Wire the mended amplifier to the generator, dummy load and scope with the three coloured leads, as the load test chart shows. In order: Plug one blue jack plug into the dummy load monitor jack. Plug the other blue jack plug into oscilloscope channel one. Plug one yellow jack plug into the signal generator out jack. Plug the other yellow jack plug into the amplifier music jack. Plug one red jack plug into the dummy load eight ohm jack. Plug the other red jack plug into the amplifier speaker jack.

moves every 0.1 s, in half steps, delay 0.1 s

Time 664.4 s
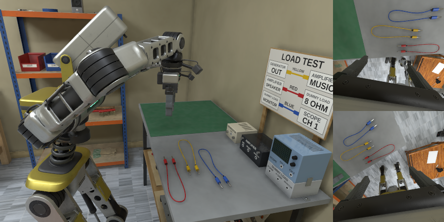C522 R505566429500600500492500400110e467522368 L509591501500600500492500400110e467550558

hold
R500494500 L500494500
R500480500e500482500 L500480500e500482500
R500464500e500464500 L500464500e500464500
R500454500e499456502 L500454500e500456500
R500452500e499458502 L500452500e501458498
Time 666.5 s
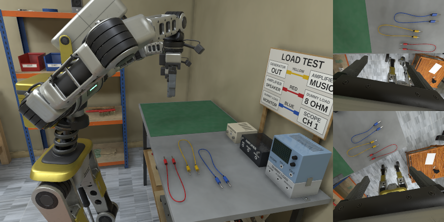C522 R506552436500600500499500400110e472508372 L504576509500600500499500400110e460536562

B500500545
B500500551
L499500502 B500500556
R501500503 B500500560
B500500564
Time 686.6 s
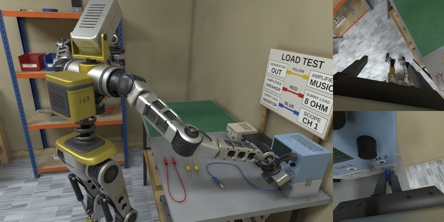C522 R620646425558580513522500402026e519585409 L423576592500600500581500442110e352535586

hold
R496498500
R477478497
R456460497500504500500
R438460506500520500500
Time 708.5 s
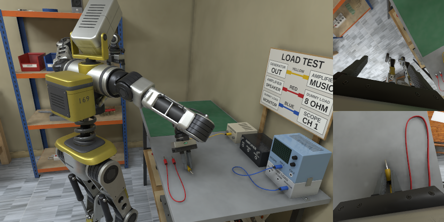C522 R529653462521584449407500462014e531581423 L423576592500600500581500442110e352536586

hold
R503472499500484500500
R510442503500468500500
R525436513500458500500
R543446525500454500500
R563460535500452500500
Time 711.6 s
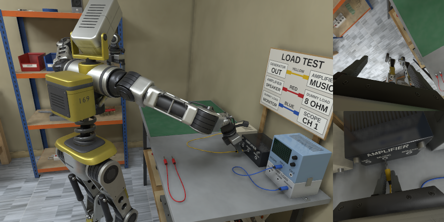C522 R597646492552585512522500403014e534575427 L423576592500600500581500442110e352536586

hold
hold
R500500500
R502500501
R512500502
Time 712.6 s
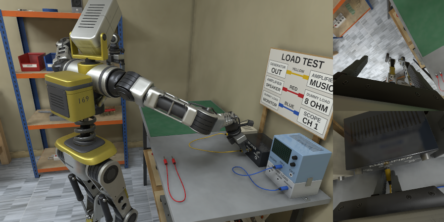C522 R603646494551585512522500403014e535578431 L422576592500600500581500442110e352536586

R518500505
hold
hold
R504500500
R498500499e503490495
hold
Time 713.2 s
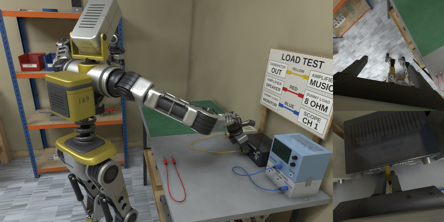C522 R605646494551585512522500403014e535578433 L423576592500600500581500442110e352536586

R497500501
hold
hold
R497500501500500500514
hold
hold
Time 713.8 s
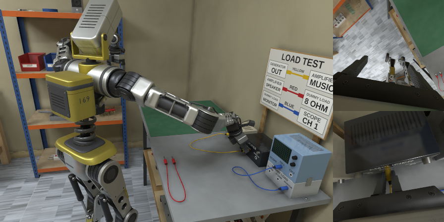C522 R605646494552585512522500403027e535577432 L423576592500600500581500442110e352536586

hold
R485494494
R455484487
R432476482501492498500
R420474480502476496500
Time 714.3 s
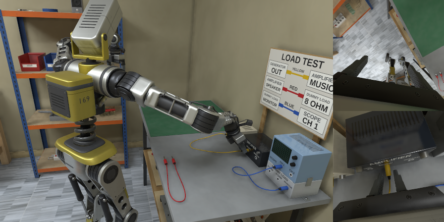C522 R600645493552584512522500403028e535575428 L423576592500600500581500442110e352536586

R412474478504462493500
R407474476505454491500
R402476476504450493500
R401480477505448496500
R399486476504446497500
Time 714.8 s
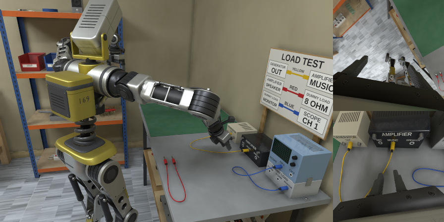C522 R575637487550580532554500416028e530553412 L423576592500600500581500442110e352536586

R396492474501444498500
R392498473500444500500
R395502472502446501500
R397504473501446503500
R400508472499444502500
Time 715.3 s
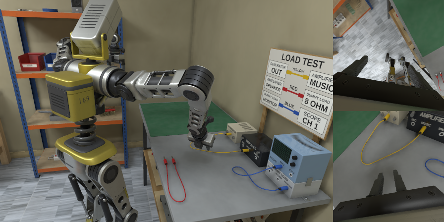C522 R547635480529579555589500454028e521537405 L423576592500600500581500442110e352536586

R404510472500444500500
R406510473500444500500
R415510473500450500500
R430508479500460500500
R453504486500472500500
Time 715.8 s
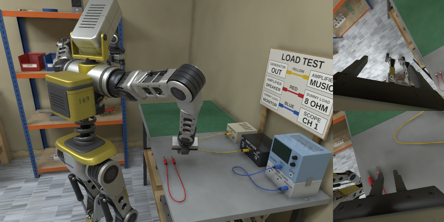C522 R520637473498579562600500504028e514535398 L423576592500600500581500442110e352536586

hold
R496502498
hold
hold
R497524510500498500500
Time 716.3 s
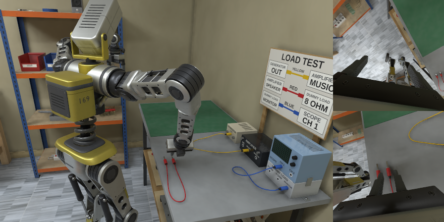C522 R514638471490579561599500516028e513535398 L423576592500600500581500442110e352536586

R492546519499496502500
R492550519499496502500
R496544512
R496538507501498498500
R497532505
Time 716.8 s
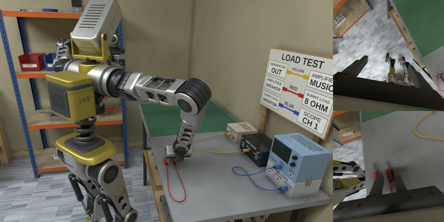C522 R513649475488579561598501519028e520545401 L423576592500600500581500442110e352536586

R499518502
R500506500
hold
R501502498497500501472
hold
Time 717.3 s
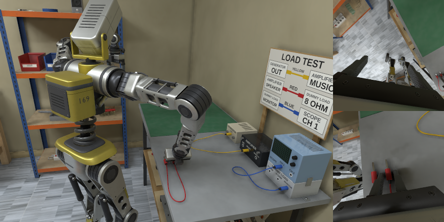C522 R512652476488579561598500519028e521550401 L423576592500600500581500442110e352536586

R498500499500500500500
hold
hold
hold
R504470500500516500500
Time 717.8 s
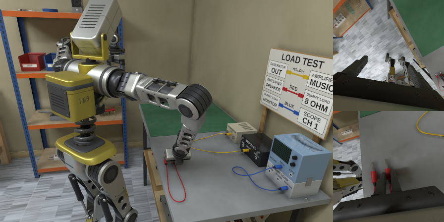C522 R513652475488579560598500519014e521549402 L423576592500600500581500442110e352536586

R512438499500534500500
R534436491500544500500
R562448485502548501500
R585462479502550501500
R599476475500550500500
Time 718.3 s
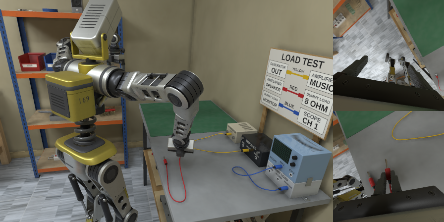C522 R523639473510579561599501484014e513539396 L423576592500600500581500442110e352536586

R604484471500548500500
R604488471500548500500
R602492470498550499500
R602496470498550499500
R603502468501550498500
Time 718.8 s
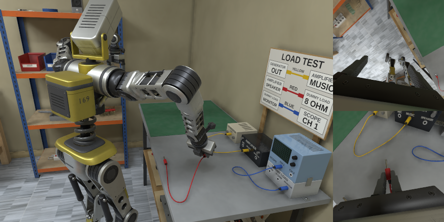C522 R551635465536579549580501440014e511536396 L423576592500600500581500442110e352536586

R601508467501550498500
R598512468500548500500
R596518467497548501500
R596522467497548501500
R591524469500544500500
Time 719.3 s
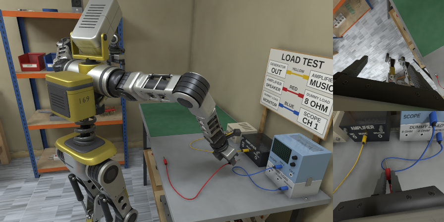C522 R579639455554580527544500410014e518541401 L423576592500600500581500442110e352536586

R579524478500534500500
R568524491498522499500
R555520502498510499500
R541516508500504500500
R522510505
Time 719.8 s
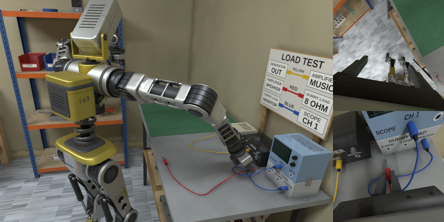C522 R598645452559580513522500402014e527551408 L423576592500600500581500442110e352536586

hold
hold
hold
R515500488
R530500482500498500500
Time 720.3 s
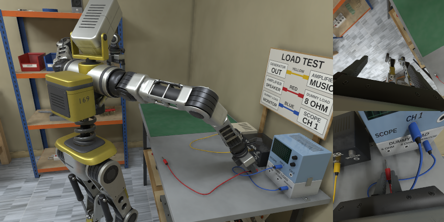C522 R600646452559580513522500402014e528553410 L423576592500600500581500442110e352536586

R531500489
R527498501
R526498507
R523500508
R514500503
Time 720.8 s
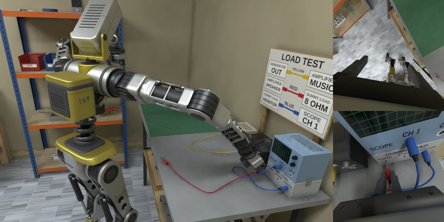C522 R608646451559580514523500403014e530555412 L423576592500600500581500442110e352536586

hold
hold
R514500503
R527500505
R530500507
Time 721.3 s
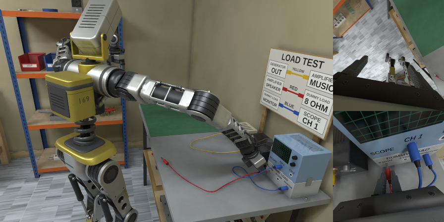C522 R610646451558580514523500403014e530557413 L423576592500600500581500442110e352536586

R528500506
R530500507
R524500506
R519498503
hold
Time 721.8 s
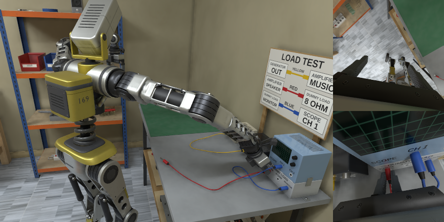C522 R614646452558581513523500403014e532560416 L422576592500600500581500442110e352536586

hold
R508498502
R500498500
R498498499
hold
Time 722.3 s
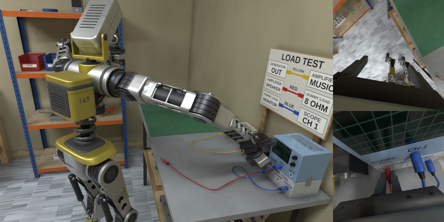C522 R614646452558580514523500403014e531559415 L423576592500600500581500442110e352536586

hold
hold
R500498500501500498514
hold
R498498499
hold
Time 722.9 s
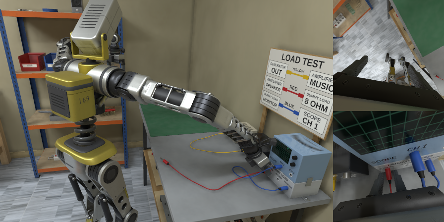C522 R614646452559580514523500403028e531559415 L423576592500600500581500442110e352536586

R484496496
R455486490
R433478490498492499500
R419476500500476500500
R410478511500462500500
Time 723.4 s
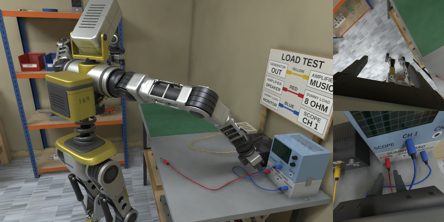C522 R603642451559579516528500404028e528553410 L423576592500600500581500442110e352536586

R406480520500452500500
R404480524502446501500
R403482526502446501500
R401486525500446500500
R402490523501444498500
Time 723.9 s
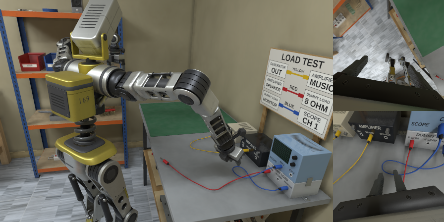C522 R577637456545579541568500426028e519539402 L423576592500600500581500442110e352536586

R401494520500444500500
R400496522500444500500
R400500522500446500500
R399502519502446501500
R403502517501446503500
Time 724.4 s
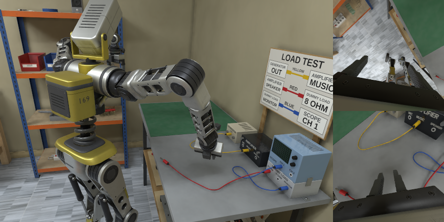C522 R549635463519579559595499470028e514532400 L423576592500600500581500442110e352536586

R406504516499446502500
R410506516500446500500
R411506514500446500500
R412508512500446500500
R415508512500446500500
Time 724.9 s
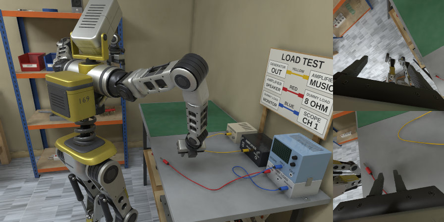C522 R523636467487579560598500522028e517529404 L423576592500600500581500442110e352536586

R422506511499450502500
R433506507499458502500
R454504505500472500500
R481502501
hold
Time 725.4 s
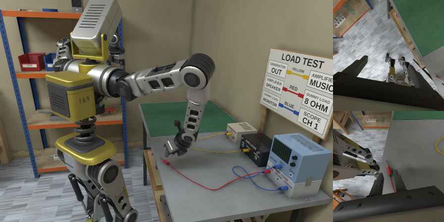C522 R506638469466579551583500556028e523529410 L423576592500600500581500442110e352536586

hold
R493524512502494501500
R486546522502486501500
R485548519499488502500
R491542513500492500500
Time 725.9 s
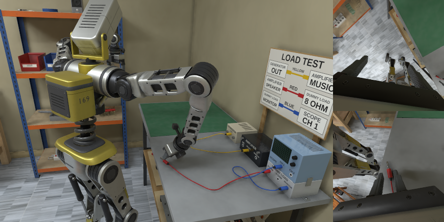C522 R504645472462578549579500561028e527536412 L423576592500600500581500442110e352536586

R494538508
R496532503
R499518502
R502506501498500499500
hold
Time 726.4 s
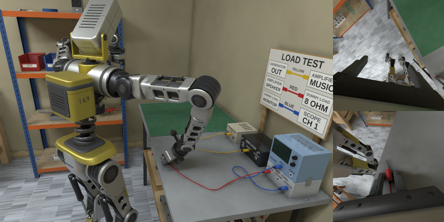C522 R503652474461578548578500563028e530546413 L423576592500600500581500442110e352536586

hold
hold
R500500500500500500472
hold
hold
hold
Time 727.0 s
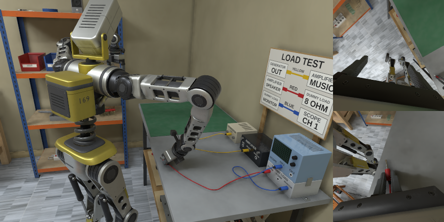C522 R503652474461579548578500563014e530546413 L423576592500600500581500442110e352536586

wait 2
R504466502500516500500
R512434504500536500500
R531436505500546500500
R553454507502550501500
R572470509502554501500
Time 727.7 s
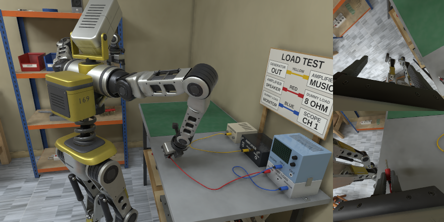C522 R506642474473579555590500544014e525535410 L423576592500600500581500442110e352536586

R586480509500556500500
R593484508500558500500
R594486507500558500500
R595490505500558500500
R593494504500558500500
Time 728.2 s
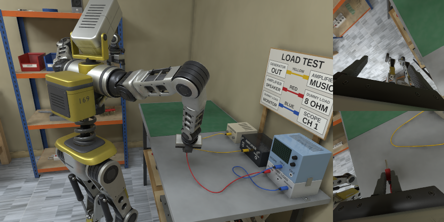C522 R529636476505579562600501492014e517534402 L423576592500600500581500442110e352536586

R591498503500558500500e502530492
R591500503500556500500
R593502504499556497500
R591508503498558499500
R589512499500558500500
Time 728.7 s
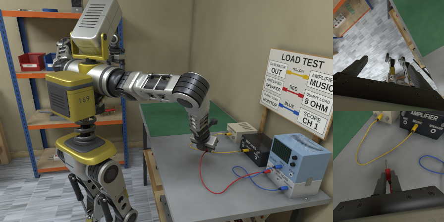C522 R555636477536579550580501440014e519542401 L423576592500600500581500442110e352535586

R589516499500558500500
R589520499500556500500
R586524500497554501500
R579524501497546501500
R570522505500534500500
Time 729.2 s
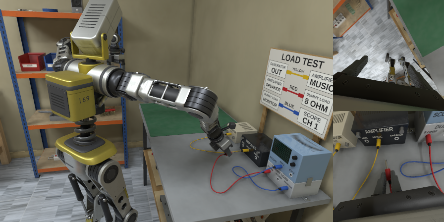C522 R580641477556580523537501407014e528554410 L423576592500600500581500442110e352535586

R557522508500518500500
R545520508
R526510507
R508502502
hold
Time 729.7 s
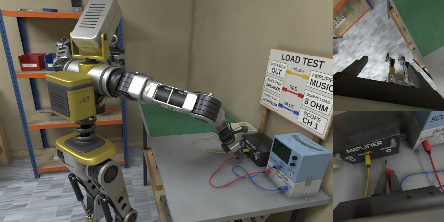C522 R594646478558580513522500402014e533561419 L423576592500600500581500442110e352535586

hold
R515500490
R531500480501498498500
R532498487
R525498500
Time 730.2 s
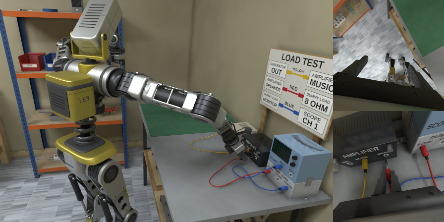C522 R598646475559579514523500403014e533561418 L423576592500600500581500442110e352535586

R523500508
R524500506
R516498504
hold
hold
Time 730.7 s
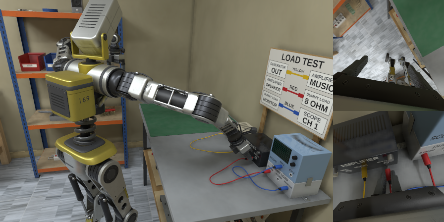C522 R603646476559580514523500403014e534562421 L423576592500600500581500442110e352535586

R513500505
R526500507
R530500507
R526498507
R530500507
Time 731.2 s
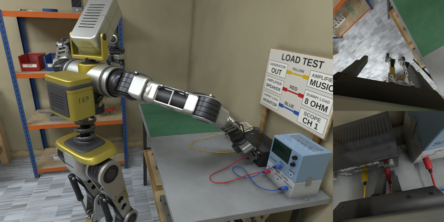C522 R607646477558580514523500403014e535563423 L422576592500600500581500442110e352535586

R526500507
hold
hold
hold
R508498502
R500498500
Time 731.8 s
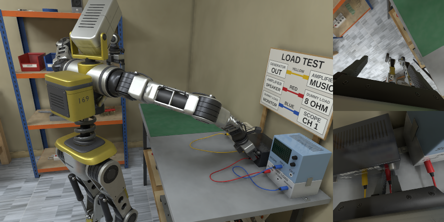C522 R608646478558580514523500403014e536564424 L422576592500600500581500442110e352535586

R497498501
hold
hold
hold
R497498501501500498514
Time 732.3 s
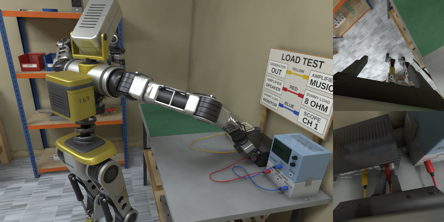C522 R608646478559580514523500403014e536564424 L423576592500600500581500442110e352535586

hold
hold
hold
R487496495
R460486490
